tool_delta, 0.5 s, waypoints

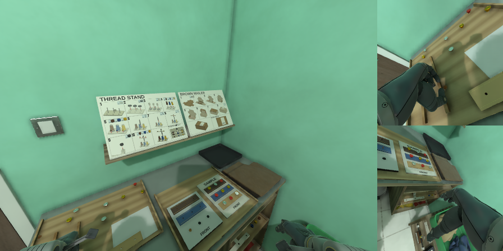R 329 528 256, 4 100 5, 21 -6 98, 96, tips 15 -12 123, 21 106 124, 4 106 125, -13 107 122, -28 104 102. L -412 611 273, 1 100 0, 57 0 -82, 8, tips 18 -31 106, 18 -64 108, 7 -44 74, -10 -40 66, -21 -39 59. Base. Camera 635, 0 33 94, 100 0 0

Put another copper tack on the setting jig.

R500500500 L501500513500500500501i500500500m500500500r500500500l501500499
